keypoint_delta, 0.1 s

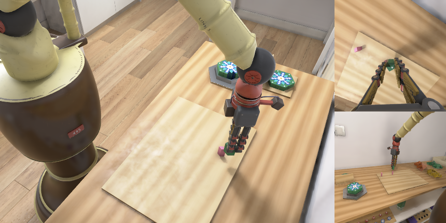R 198 661 488, 1 100 0, 1 0 -100, 27. Camera 773, 0 74 68, 100 -1 0

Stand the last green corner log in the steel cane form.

R511488559498500474501500528
